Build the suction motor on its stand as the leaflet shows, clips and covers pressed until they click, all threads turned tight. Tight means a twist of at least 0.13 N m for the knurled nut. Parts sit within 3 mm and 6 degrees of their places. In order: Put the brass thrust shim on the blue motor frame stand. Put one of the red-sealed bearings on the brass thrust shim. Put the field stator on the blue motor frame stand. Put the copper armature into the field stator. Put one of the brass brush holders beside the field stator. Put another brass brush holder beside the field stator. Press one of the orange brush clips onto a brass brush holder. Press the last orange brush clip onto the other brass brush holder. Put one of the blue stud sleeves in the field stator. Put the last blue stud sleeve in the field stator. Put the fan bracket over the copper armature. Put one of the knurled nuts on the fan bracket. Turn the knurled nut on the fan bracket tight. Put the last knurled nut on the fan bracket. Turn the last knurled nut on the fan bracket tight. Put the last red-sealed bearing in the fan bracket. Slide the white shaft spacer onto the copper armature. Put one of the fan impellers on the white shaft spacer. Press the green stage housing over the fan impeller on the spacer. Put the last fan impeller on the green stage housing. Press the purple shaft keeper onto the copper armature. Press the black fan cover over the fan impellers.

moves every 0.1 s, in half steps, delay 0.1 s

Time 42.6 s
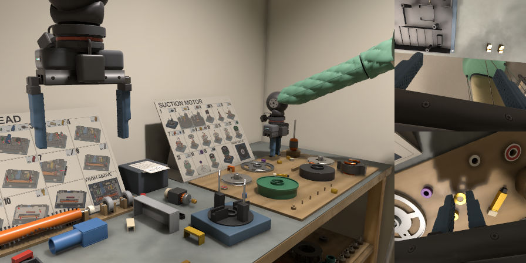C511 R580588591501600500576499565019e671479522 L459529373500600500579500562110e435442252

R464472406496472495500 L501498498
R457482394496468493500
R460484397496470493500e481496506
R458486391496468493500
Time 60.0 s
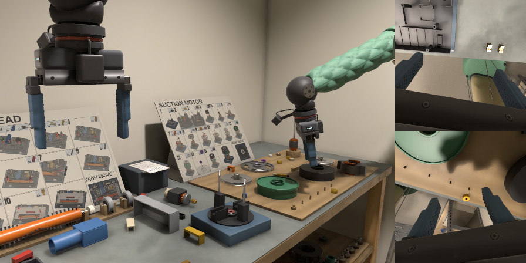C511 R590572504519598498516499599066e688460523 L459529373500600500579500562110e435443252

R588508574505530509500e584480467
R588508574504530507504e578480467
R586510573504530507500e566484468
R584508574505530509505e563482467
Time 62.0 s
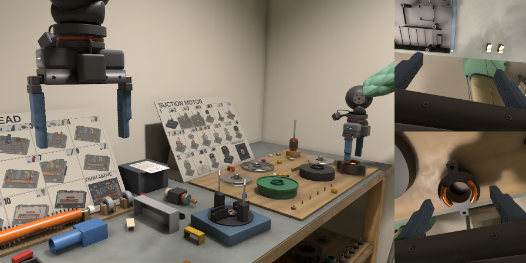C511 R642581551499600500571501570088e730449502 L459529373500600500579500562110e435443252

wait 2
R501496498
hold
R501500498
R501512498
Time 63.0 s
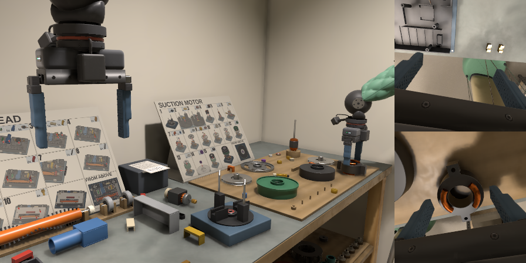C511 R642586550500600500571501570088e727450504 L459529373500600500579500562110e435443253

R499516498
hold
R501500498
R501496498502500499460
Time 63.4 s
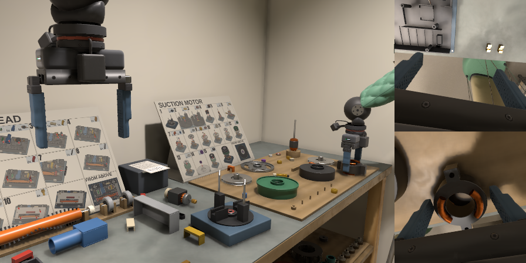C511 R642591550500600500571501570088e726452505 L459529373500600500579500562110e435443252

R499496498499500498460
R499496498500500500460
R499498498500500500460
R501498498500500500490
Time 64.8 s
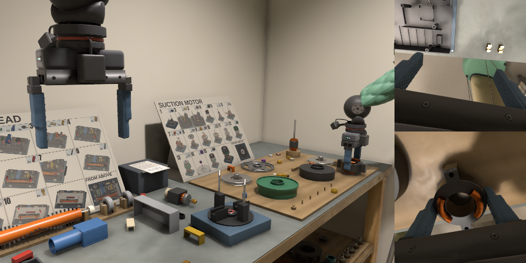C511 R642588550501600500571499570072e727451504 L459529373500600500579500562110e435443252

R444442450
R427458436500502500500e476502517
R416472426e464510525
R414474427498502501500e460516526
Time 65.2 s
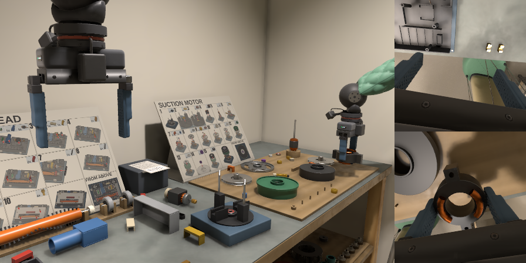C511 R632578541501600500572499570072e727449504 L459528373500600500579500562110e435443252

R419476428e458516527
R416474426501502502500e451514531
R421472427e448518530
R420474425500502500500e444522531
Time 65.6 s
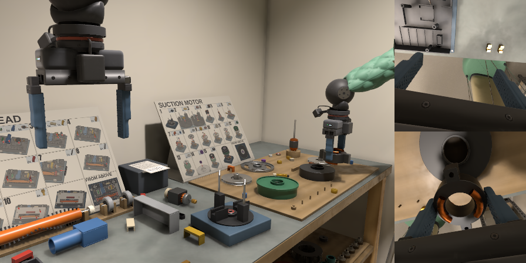C511 R614574527500600500573500569072e720452509 L459529373500600500579500562110e435443252

R420474425e439522532
R418474426500502500500
R416474426500502500500
R416476426498502501500
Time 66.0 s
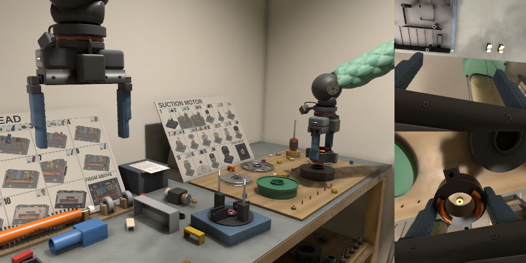C511 R597570511501600500574499568072e709456515 L459529373500600500579500562110e435443252

R419476428498502501500e417526530
R420474425501502502500e413524530
R421472429501502502500e412522528
R421474427500502500500e405528525
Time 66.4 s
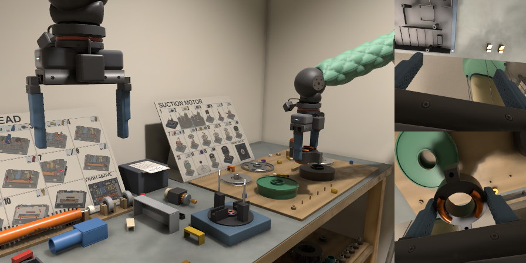C511 R579566496500600500575500566072e693461521 L459529373500600500579500562110e435443252

R421474429500502500500e402526522
R421476429500502500500e399530517
R421476429e394526514
R421476427499502502500e393524510
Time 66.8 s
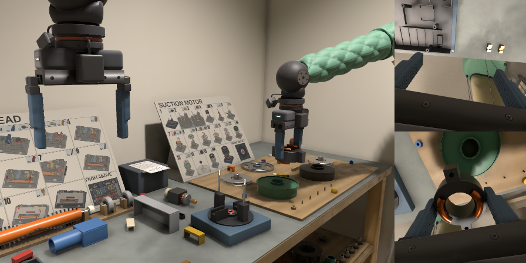C511 R562561481501600500576499565072e674467525 L459529373500600500579500562110e435443252

R421474427499502502500e389524505
R423474429e390524501
R421474429500502500500e384524496
R419474428e381520493
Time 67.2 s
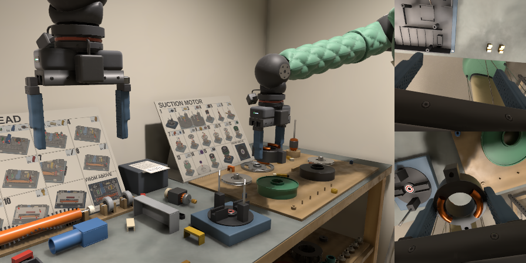C511 R545558466500600500577500564072e652472526 L459529373500600500579500562110e435443252

R424474431501502502500e388520487
R426474432501502502500e391516484
R437478441e405514482
R449484454500502500500e424512482
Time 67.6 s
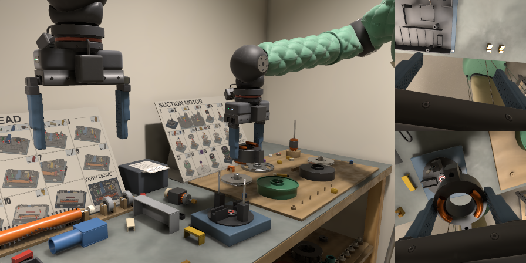C511 R528553451500600500578500563072e629476524 L459529373500600500579500562110e435443252

R471498471e452514485
R490512486e476514490
R501522498e490514493
R504522501e494514493
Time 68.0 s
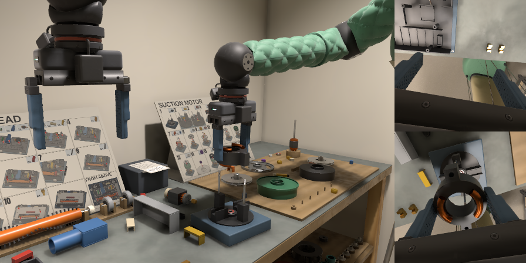C511 R520554444501600500578499562072e619479521 L459529372500600500579500562110e435443253

R504510501e494508495
R502500499e493502498
Re493500498
hold
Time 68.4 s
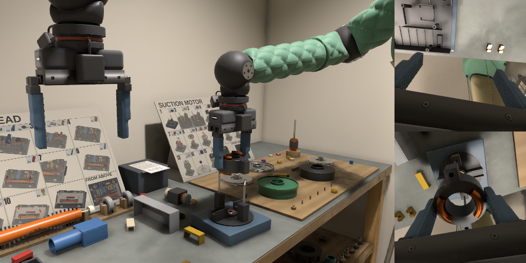C511 R521558444500600500578500562072e619481520 L459529373500600500579500562110e435443252

R504496499
R504502499
R506510500498502501500
R504510501
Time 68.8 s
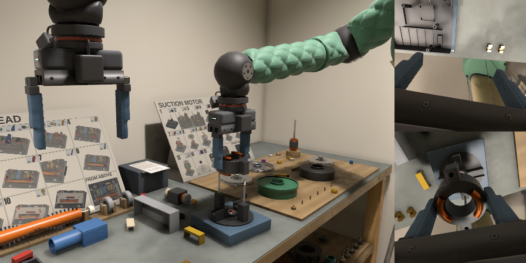C511 R520558444500600500578500562072e619482520 L459529372500600500579500562110e435443252

R504510499
R503512497
R504520499
R502534499501500502500e493516492
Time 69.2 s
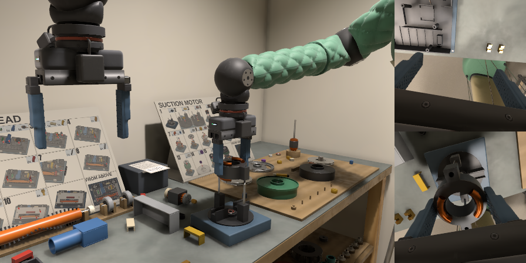C511 R521562444501600499579500562072e620484519 L459529373500600500579500562110e435443253

R502544499e491518490
R501546498e492524488
R502536499e493520490
R502522499e493514492
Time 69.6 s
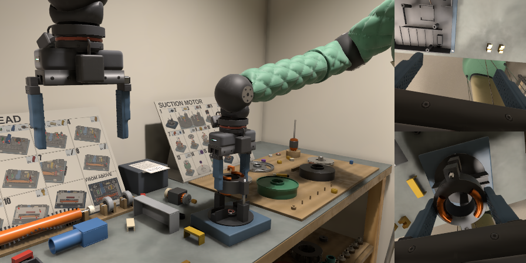C511 R521572444500600500579500561072e620488518 L459529373500600500579500562110e435443252

R502512499e494508493
Re493504496
R502498499
hold
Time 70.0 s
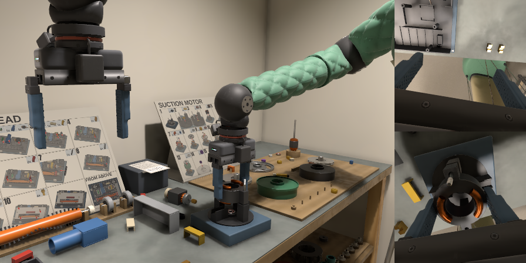C511 R521576444500600500579500561072e620490517 L459529372500600500579500562110e435443253

hold
R501500498500500500512
hold
hold
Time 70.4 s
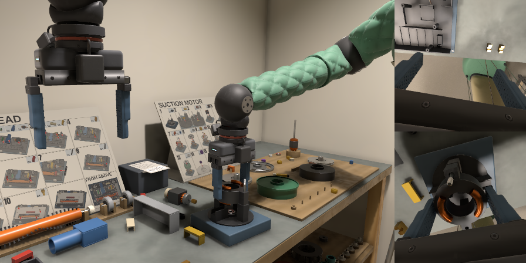C511 R521576444500600500579500561084e620490517 L459529373500600500579500562110e435443253

hold
hold
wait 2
R504498501
R507498502
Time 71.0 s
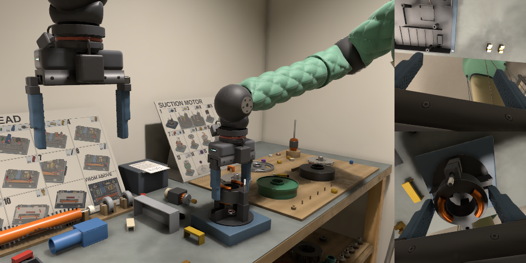C511 R521576444500600500579500561084e619490517 L459529373500600500579500562110e435443253

hold
hold
hold
R504480499
R505462503500500500497
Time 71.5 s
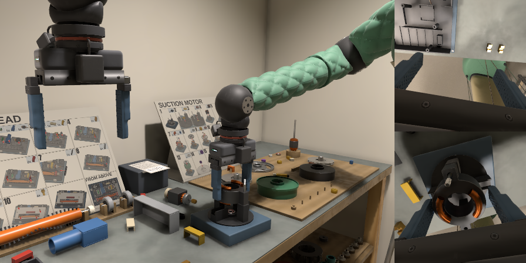C511 R521576445500600500579500561084e620490517 L459529373500600500579500562110e435443253

R516448520
R531446541e536458525
R549458569500500500497e563454530
R561478587498500501494e583458526
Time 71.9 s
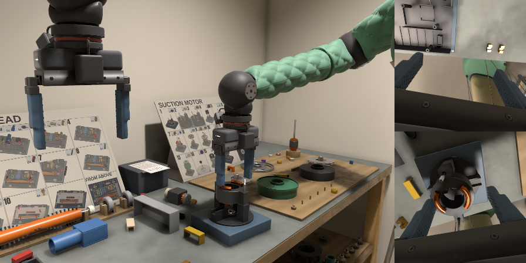C511 R524567449500600500579500561081e625484520 L459529373500600500579500562110e435443253

R567488595e592460523
R567488595500500500496
R567488595
R567486595502500499497
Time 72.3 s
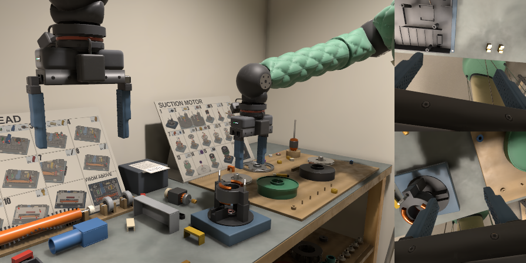C511 R537564468500600499579501562071e644476525 L459529373500600500579500562110e435443253

R567488595e583462505
R567488593499500498496e578462502
R565488596e575464499
R564488600500500500496e574468495
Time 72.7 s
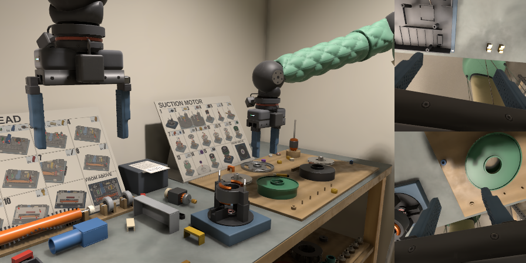C511 R550562488500600500579500562064e664468527 L459529372500600500579500562110e435443252

R564488598e567470493
R562488599500498500497e562470492
R561486601
R558486600502500499496
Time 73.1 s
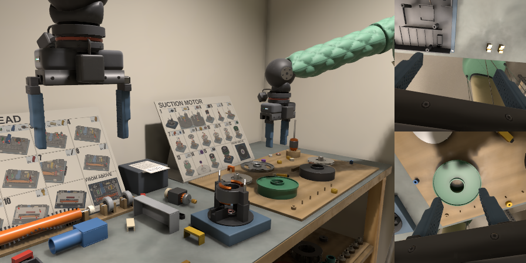C511 R563560509500600499578500562057e680460525 L459529373500600500579500562110e435443252

R556488600
R552488601500500500497e533480492
R550488600e526480495
R550488602500500500496e522482496
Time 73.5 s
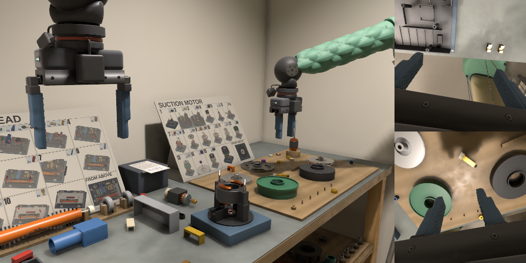C511 R574557530500600500578500562050e692456522 L459529373500600500579500562110e435443252

R549488603
R549486604502500499496
R546486607
R543488606502500499497
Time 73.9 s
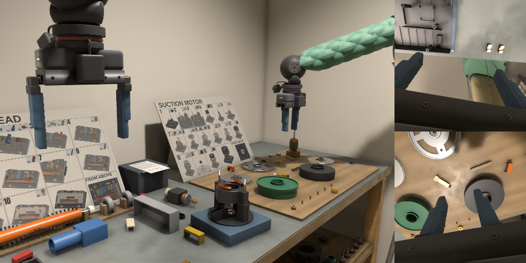C511 R584555552500600499578500562042e697452521 L459529373500600500579500562110e435443252

R544488608e487494506
R543486604500500500496e483494507
R541486605e478500509
R541488607502500499496e472504510
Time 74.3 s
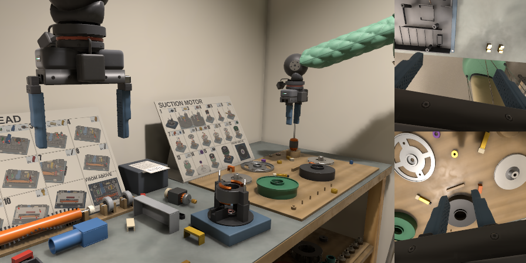C511 R593553575500600499578500562035e697451521 L459529373500600500579500562110e435443252

R541486607e466508512
R541486605e460504514
R538488595
R530490581
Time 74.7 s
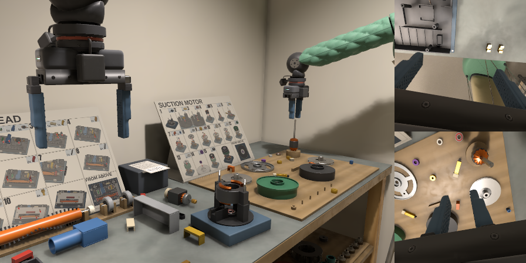C511 R601551598500600499578500563031e693451523 L459529373500600500579500562110e435443252

R520502555
R511514524502500501497
R506514507
R502502499500500500500
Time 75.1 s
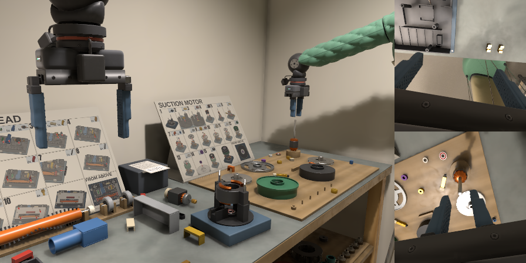C511 R605552611500600500578500562031e688453524 L459529373500600500579500562110e435443252

hold
hold
hold
hold
hold
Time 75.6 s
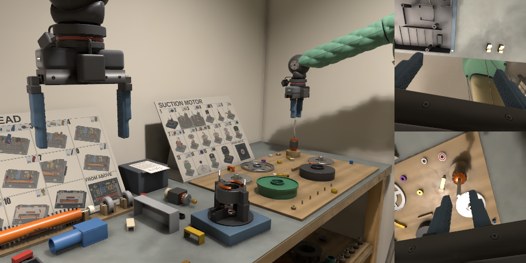C511 R606553611500600500578500562028e688453524 L459529373500600500579500562110e435443252

hold
hold
R499496496
hold
R499496496
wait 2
R501512498
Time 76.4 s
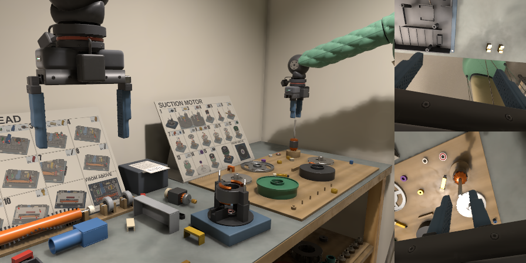C511 R605553611500600500578500563028e688453524 L459529373500600500579500562110e435443252

R501528498
R501544498
R501548498
R501540498e468520505
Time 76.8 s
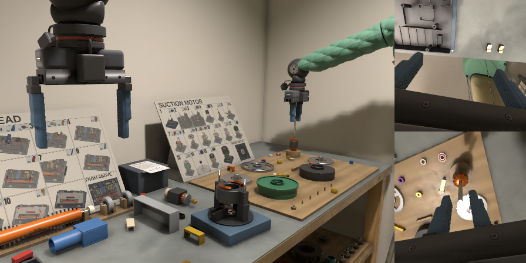C511 R605558610500600499578500563028e686456524 L459529373500600500579500562110e435443252

R501524498
R501510498
hold
hold
